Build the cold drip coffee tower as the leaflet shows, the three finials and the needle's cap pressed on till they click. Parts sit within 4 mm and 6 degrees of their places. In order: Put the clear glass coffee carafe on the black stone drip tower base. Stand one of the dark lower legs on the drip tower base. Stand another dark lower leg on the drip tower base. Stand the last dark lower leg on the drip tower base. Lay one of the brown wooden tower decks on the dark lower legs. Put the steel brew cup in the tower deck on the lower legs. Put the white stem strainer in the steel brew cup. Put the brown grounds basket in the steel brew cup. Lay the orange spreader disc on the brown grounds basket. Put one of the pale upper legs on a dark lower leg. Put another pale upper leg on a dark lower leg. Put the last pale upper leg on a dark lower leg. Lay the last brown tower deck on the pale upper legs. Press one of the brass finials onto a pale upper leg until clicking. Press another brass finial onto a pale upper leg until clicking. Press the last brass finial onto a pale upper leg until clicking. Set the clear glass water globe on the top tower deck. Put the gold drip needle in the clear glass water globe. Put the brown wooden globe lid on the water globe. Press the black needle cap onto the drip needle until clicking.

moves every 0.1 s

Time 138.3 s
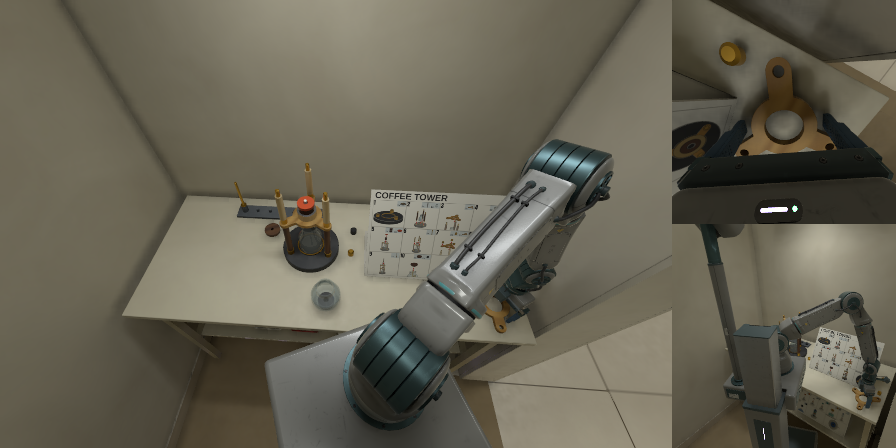C552 R625715337500600500544500410098e589577333 E481552

R500501500500500500460
R500501500500500500490
R499499500500500500490
R498493500500500500490
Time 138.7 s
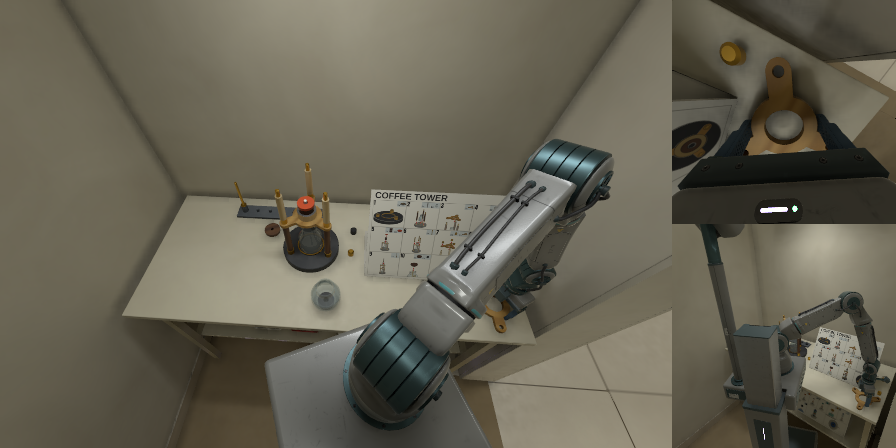C552 R624715337500600500544500410091e589576333 E481552

R496485501
R488476505
R479469509
R470464513499499500500e462466509
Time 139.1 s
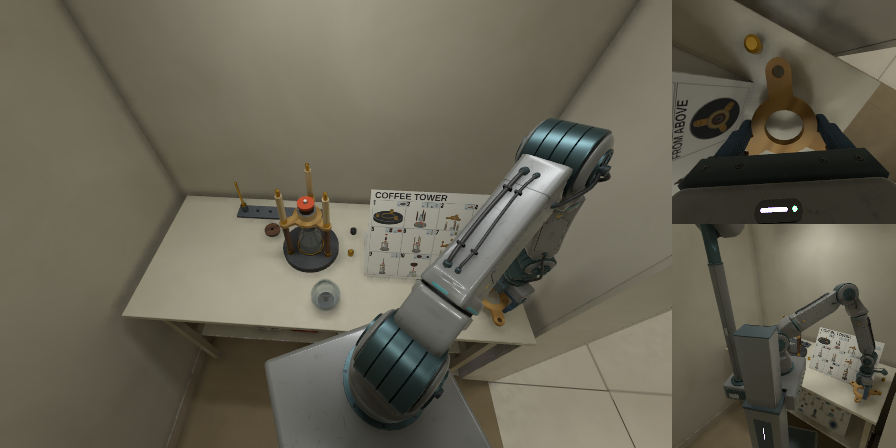C552 R618703339500600500545500410091e583568333 E481552

R465463514499498501500e457464508
R462463516500496501500e455464505
R461464516500493500500e455465500
R460464516500491500500e454467497
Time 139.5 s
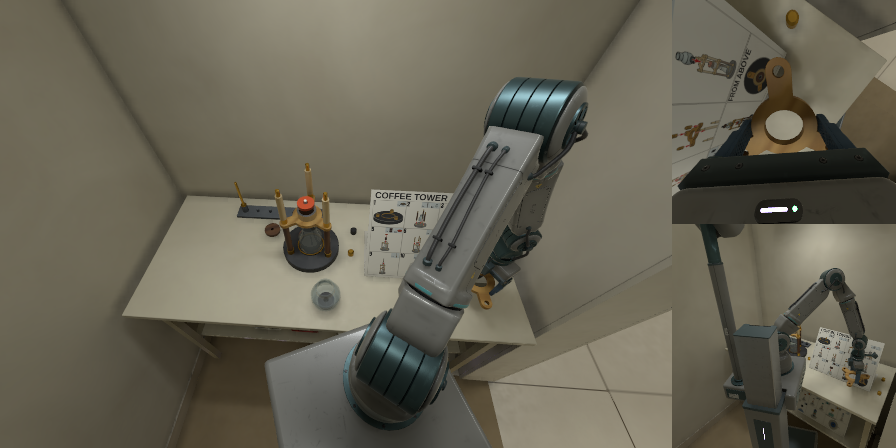C552 R603687346500600500551500414091e565553335 E481552

R460465515499491500500e454469494
R459466515500490501500e455471491
R458468515500490500500e455473487
R457468515500490500500
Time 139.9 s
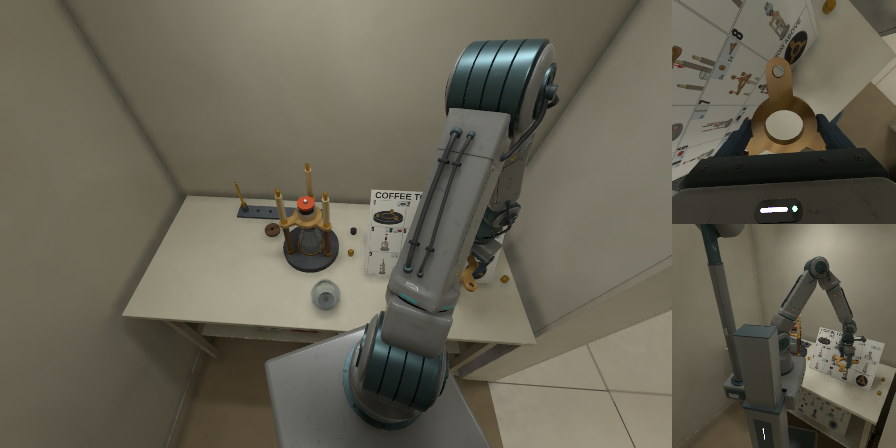C552 R585673352500600500563500422091e547541331 E481552

R457468515499489500500
R457469514499489501500
R456470515500489500500
R455471515500489500500
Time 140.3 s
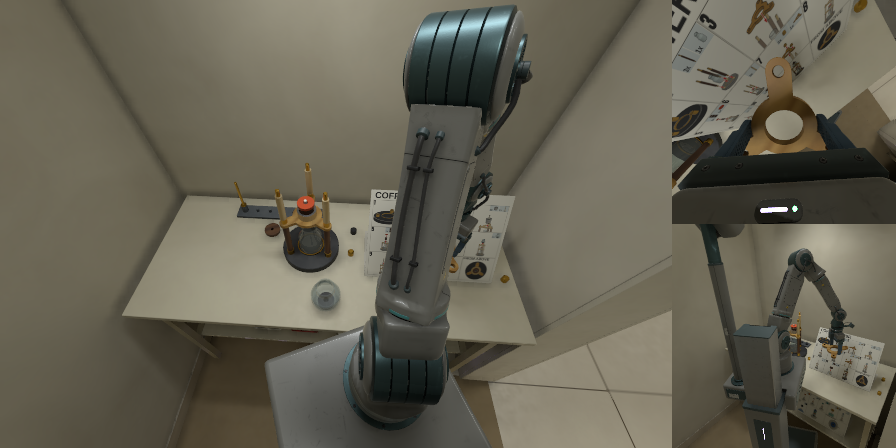C552 R567659359501600500574499433091e531532323 E481552

R455471514500488500500
R456471514500488501500
R455471515500488501500
R454472515500488500500
